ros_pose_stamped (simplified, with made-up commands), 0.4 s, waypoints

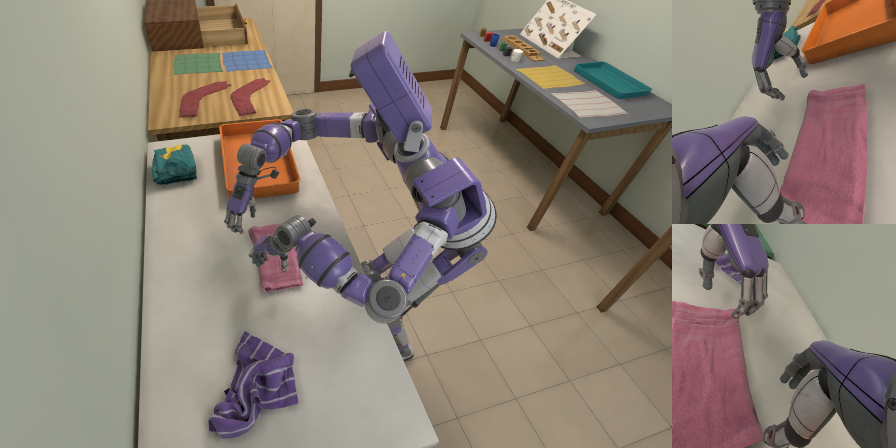R 591 -108 85, -6 -6 -100, 68 73 -9, 59, tips 15 10 124, 21 84 125, 4 84 125, -13 84 122. L 535 84 84, -5 6 -100, -68 73 8, 58, tips 15 -10 124, 21 -83 126, 4 -83 125, -13 -84 121. Base. Camera 619 855 1034, -23 -66 -71, -96 28 5
right_pose: {position: {x: 0.5914, y: -0.1079, z: 0.0851}, orientation: {x: -0.368, y: -0.929, z: 0.040, w: 0.016}}
right_gripper: {position: 0.0587}
right_thumb: {thumb_x: 0.0147, thumb_y: 0.0100, thumb_z: 0.1241}
right_index: {index_x: 0.0210, index_y: 0.0836, index_z: 0.1250}
right_middle: {middle_x: 0.0041, middle_y: 0.0837, middle_z: 0.1250}
right_ring: {ring_x: -0.0126, ring_y: 0.0840, ring_z: 0.1219}
left_pose: {position: {x: 0.5351, y: 0.0841, z: 0.0841}, orientation: {x: 0.366, y: -0.930, z: -0.037, w: 0.013}}
left_gripper: {position: 0.0581}
left_thumb: {thumb_x: 0.0147, thumb_y: -0.0102, thumb_z: 0.1243}
left_index: {index_x: 0.0212, index_y: -0.0832, index_z: 0.1258}
left_middle: {middle_x: 0.0040, middle_y: -0.0832, middle_z: 0.1255}
left_ring: {ring_x: -0.0125, ring_y: -0.0838, ring_z: 0.1214}
base: {forward: 0.0000, left: 0.0000, turn_left: 0.000}

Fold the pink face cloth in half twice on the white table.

right_pose: {position: {x: 0.5654, y: -0.0753, z: 0.0865}, orientation: {x: -0.136, y: -0.991, z: 0.001, w: 0.002}}
right_gripper: {position: 0.0588}
right_thumb: {thumb_x: 0.0148, thumb_y: 0.0098, thumb_z: 0.1241}
right_index: {index_x: 0.0209, index_y: 0.0838, index_z: 0.1250}
right_middle: {middle_x: 0.0041, middle_y: 0.0838, middle_z: 0.1250}
right_ring: {ring_x: -0.0126, ring_y: 0.0842, ring_z: 0.1219}
left_pose: {position: {x: 0.4832, y: 0.0533, z: 0.0861}, orientation: {x: 0.135, y: -0.991, z: 0.000, w: -0.003}}
left_gripper: {position: 0.0578}
left_thumb: {thumb_x: 0.0147, thumb_y: -0.0103, thumb_z: 0.1243}
left_index: {index_x: 0.0211, index_y: -0.0834, index_z: 0.1258}
left_middle: {middle_x: 0.0041, middle_y: -0.0829, middle_z: 0.1254}
left_ring: {ring_x: -0.0125, ring_y: -0.0845, ring_z: 0.1211}
base: {forward: 0.0001, left: 0.0000, turn_left: 0.000}
